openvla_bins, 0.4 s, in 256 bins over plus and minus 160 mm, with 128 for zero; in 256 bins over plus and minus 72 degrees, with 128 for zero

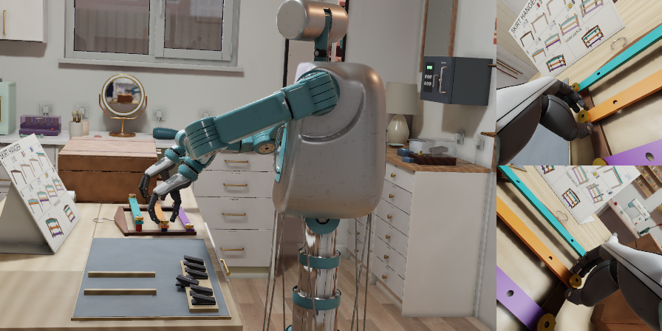R -316 108 2337, -5 99 16, -94 1 -34, 34, tips 15 22 124, 24 71 125, 6 72 126. L -247 157 2031, -6 99 15, 91 -1 42, 33, tips 16 -23 124, 24 -71 125, 6 -71 125. Base. Camera 530, 5 -99 -15

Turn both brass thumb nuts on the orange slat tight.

128 128 128 128 116 127 91 128 128 128 128 128 128 128 128 128 128 128 128 128 117 127 88 128 128 128 128 128 128 128 128 128 128 128 128
